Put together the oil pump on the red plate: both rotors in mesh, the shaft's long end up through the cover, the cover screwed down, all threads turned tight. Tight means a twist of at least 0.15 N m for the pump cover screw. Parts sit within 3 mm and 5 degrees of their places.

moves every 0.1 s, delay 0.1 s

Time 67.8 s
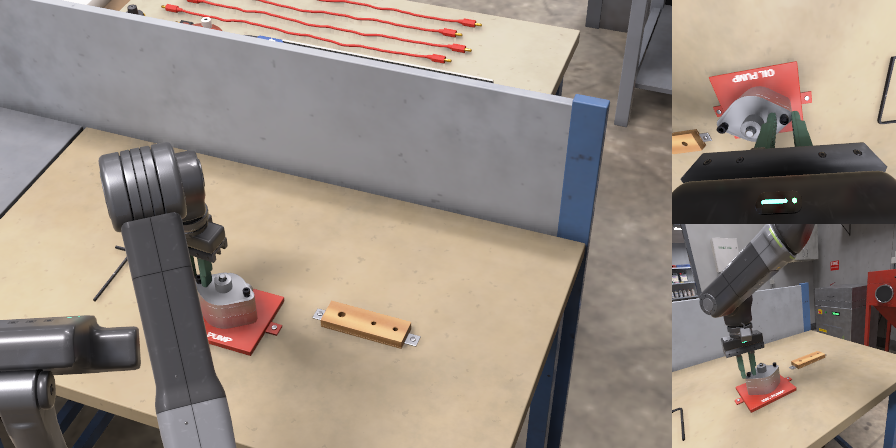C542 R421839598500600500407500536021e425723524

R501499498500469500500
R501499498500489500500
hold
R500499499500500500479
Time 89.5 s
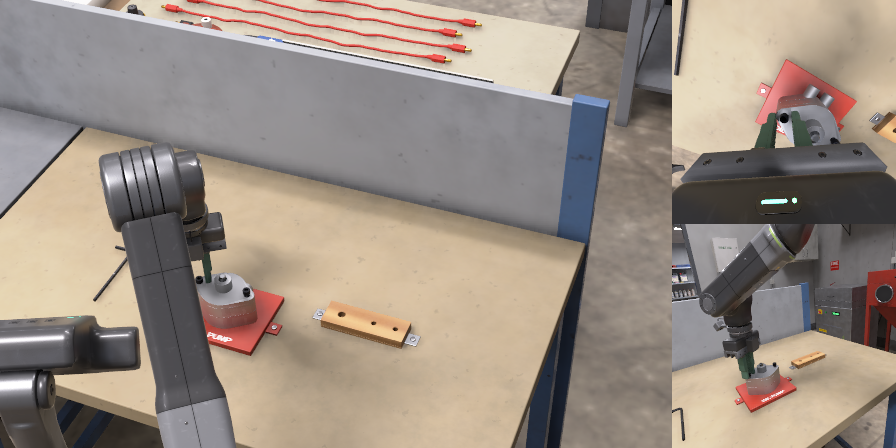C542 R421839598500600500596500528021e425723525

R500499498501446500500
R500499499501446500500
R501499499500445500500
R501499499500445500500
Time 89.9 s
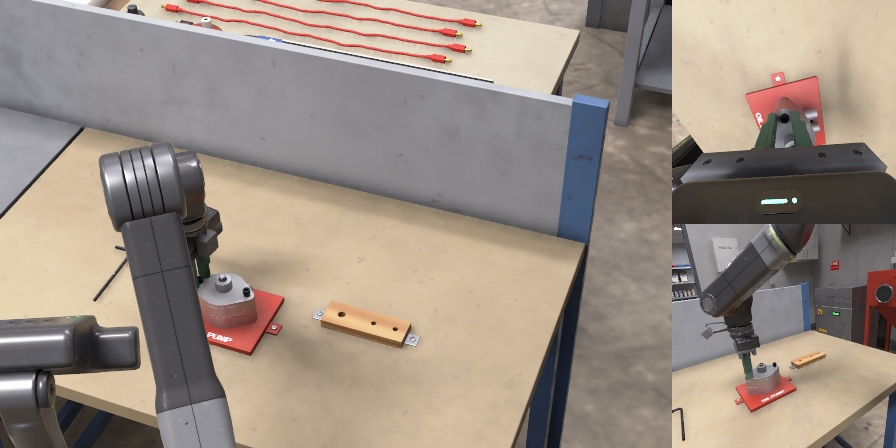C542 R421839598500600500544500590021e425723524

R500499498500445500500
R500499498500445500500
R501499499500446500500
R501499499501446500500
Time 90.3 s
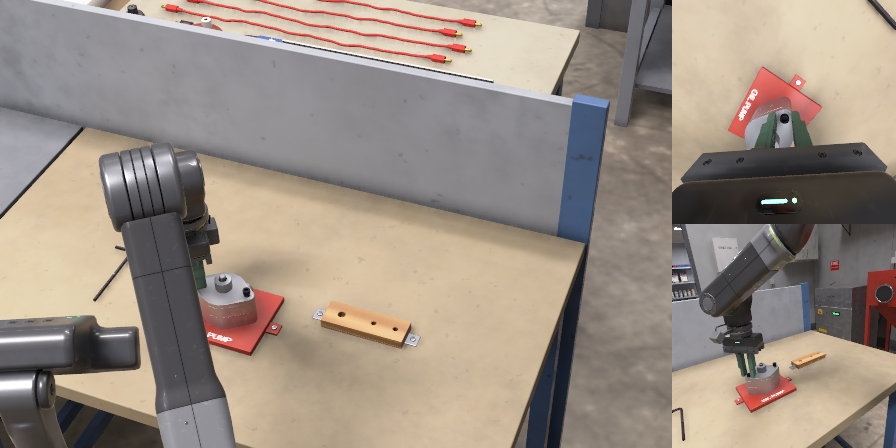C542 R421839598500600500463500593021e425723525

R501499499501445500500
R500499499500445500500
R500499499500446500500
R500499498500458500500
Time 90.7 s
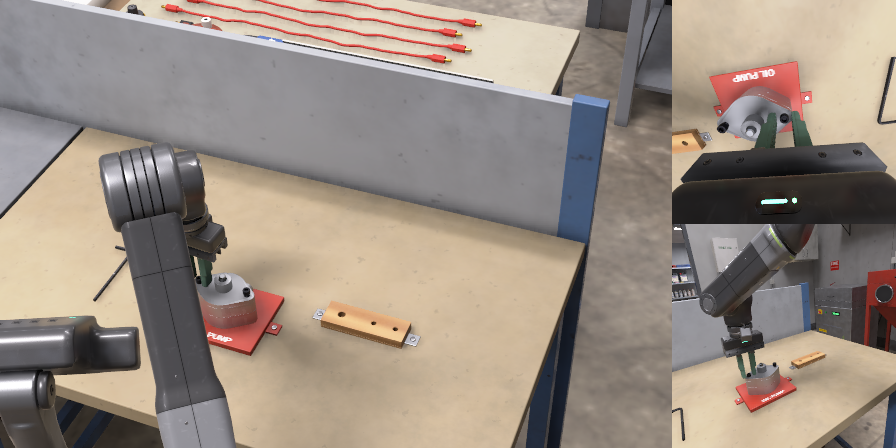C542 R421839598500600500407500536021e425723525

R501499498500480500500
R501499499500495500500
hold
R500499499500500500479
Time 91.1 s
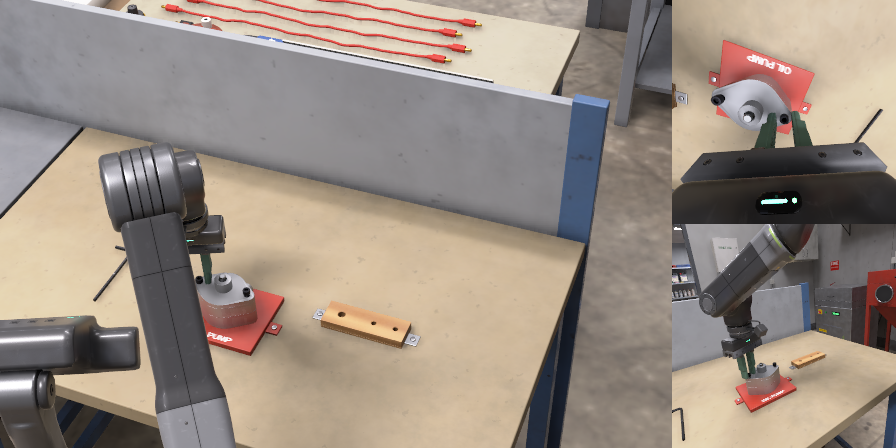C542 R421839598500600500400500498021e425723525

hold
hold
hold
hold
hold
